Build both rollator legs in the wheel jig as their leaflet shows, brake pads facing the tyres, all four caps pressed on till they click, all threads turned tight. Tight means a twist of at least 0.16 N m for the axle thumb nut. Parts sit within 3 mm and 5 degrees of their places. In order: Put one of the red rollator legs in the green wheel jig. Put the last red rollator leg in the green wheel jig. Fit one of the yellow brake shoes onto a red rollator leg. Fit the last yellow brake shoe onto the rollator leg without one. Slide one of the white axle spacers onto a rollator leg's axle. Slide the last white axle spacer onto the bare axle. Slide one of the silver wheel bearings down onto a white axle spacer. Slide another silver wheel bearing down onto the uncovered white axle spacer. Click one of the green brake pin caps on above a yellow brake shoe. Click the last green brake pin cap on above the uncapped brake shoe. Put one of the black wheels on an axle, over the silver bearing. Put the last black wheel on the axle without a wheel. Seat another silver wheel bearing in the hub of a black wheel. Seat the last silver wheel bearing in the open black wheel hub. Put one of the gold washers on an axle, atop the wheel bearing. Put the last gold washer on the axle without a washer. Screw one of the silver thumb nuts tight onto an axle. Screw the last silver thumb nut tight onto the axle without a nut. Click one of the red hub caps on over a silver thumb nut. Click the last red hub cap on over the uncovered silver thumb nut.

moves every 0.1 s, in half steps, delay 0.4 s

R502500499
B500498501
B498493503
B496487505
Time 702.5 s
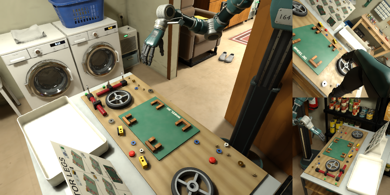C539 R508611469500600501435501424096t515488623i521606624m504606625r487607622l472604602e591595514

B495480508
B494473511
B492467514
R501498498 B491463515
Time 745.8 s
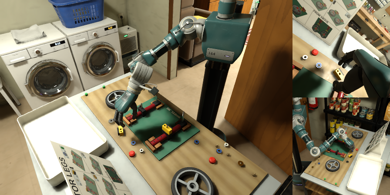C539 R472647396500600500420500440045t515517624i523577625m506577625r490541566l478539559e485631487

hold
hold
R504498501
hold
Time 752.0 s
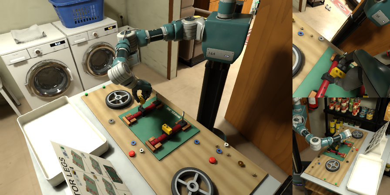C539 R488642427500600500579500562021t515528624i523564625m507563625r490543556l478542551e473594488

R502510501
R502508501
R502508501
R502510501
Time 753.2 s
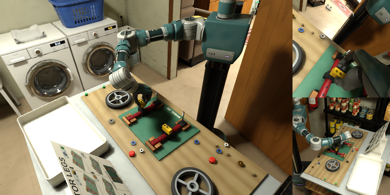C539 R488648427500600500578500562021t515528624i523564625m507563625r490543556l478542551e473594488

R502508501
R502508501
R502508501
R502510501
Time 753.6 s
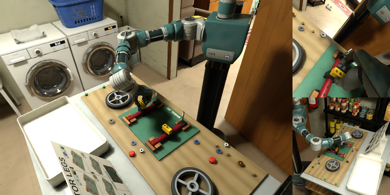C539 R488650427500600500578500562021t515528624i523564625m507563625r490543556l478542551e473595488

R502510501
R504506501
R504504501
hold
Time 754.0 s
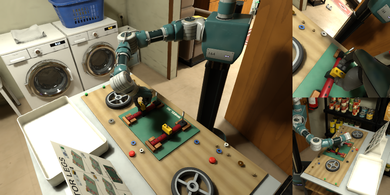C539 R488652427500600500578500562021t515528624i523564625m507563625r490543556l478542551e473596488

hold
R502502499t500511497i500496499m499495498
R502500499t500504499i500499499m500498499
R502498501t500499500i500501500m500501500
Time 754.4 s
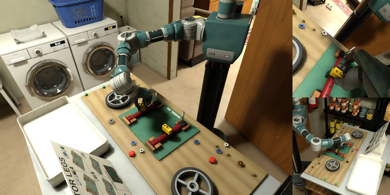C539 R488654427500600500578500562021t515527624i523564625m507563625r490543556l478542551e473597488

R502496501t500498500
R502488501t500498500i500502500m500502500
R504476501t500498500i500502500m500502500
R504460501t500495500i500506500m500507500r500499501l500499501
R502454501t500492500i500509500m500511500r500500503l500500503
R502470501i500508500m500509500r500499504l500499503
R502488501t500496500r500498507l501497504
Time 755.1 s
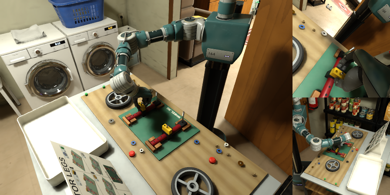C539 R488652427500600500578500562026t515525624i523566625m506566625r490543556l478542551e473596488

R502498499l501498505
Rr500500503l500500503
Rr500500502l500501503
Rr500500502l500500502
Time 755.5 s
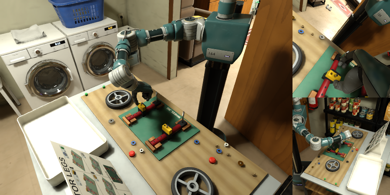C539 R488645427500600500578500562042t515518624i523575625m506576625r490542559l478541554e473594488

Rt500499501i500502501m500499500
Rt500493501i499509502m499490495
Rt500483501i496519501m498475479
Rt500476499i495525498m499469459
Rt500477498i494521497m501480461
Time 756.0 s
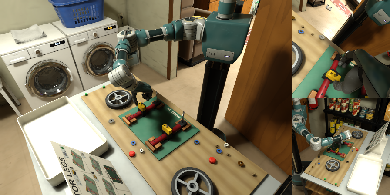C539 R488645427500600500578500562044t515517624i523576625m506576625r490541564l478540558e473594488

Ri495512497m501492472
hold
Rm500499494
Rm500500497
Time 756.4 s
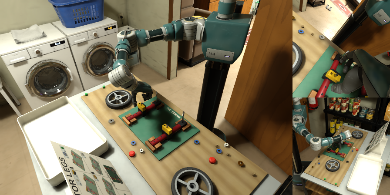C539 R488645427500600500578500562056t515502626i520594627m505552604r490541566l478539559e473594488

R504494491500506500500t500510502i500495502
R503488472500518500500t500516501i500489502
R500486450500534500500t500516499i500489502e506492471
R500490434500550500500t500511494i500489499e508492462
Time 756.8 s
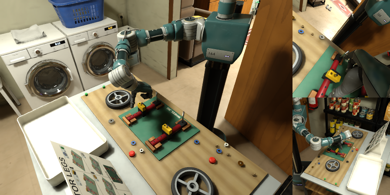C539 R488645427500600500578500562072t515488623i515606624m506544576r490541566l478539559e473594488

R500494427500560500500t500509488i500489492
R501500429500566500500t501510484i500489488
R500504434500568500500t501510488i501488484
R501506437498568501500i501490489
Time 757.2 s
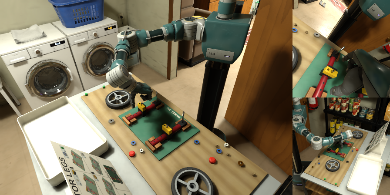C539 R488643421500600500586499551053t515502624i515596626m506544575r490541566l478539559e474593484

R502506441499566502500i501492494e501502502
R501508444499566502500t500504499i500498498e499500504
R500510442498568501500t500501499i500499499e499504504
R501514444498568501500t500503499i500497499m500500498r500500499l501500499e499506502
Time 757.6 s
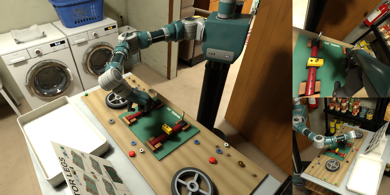C539 R487643407501600501599499513035t516513611i516583616m506544575r490541566l478539559e475594479

R501518444498568501500t500501500i500498500m500500499r500500501l501500500e499504504
R500522442498568501500t500501500r500500501e501502496
R502528441498566501500t500504499i500496499m500500498r500500499l500500499
R501536439499566502500t500499500i500499500m500500501r500499500l500500501
